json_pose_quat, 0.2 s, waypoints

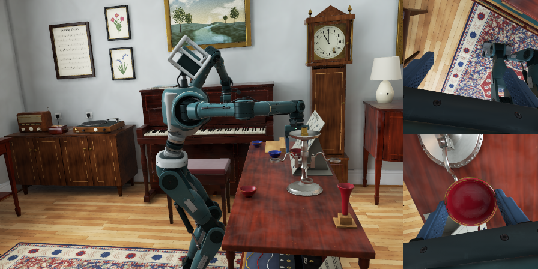R 544 -326 149, -4 -13 -99, -97 24 1, 73. L 299 379 244, 0 -1 -100, -6 -100 1, 110. Base. Camera 50 -1879 592, 3 98 -21, 100 -4 -6
{"right": {"position": [0.544, -0.326, 0.149], "rotation": [0.056, 0.616, -0.784, 0.038], "gripper": 0.073}, "left": {"position": [0.299, 0.379, 0.244], "rotation": [0.005, 1.000, -0.029, -0.002], "gripper": 0.110}, "base": [0.000, 0.000, 0.000]}

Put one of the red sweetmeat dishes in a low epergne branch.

{"right": {"position": [0.554, -0.327, 0.143], "rotation": [0.062, 0.616, -0.784, 0.044], "gripper": 0.067}}
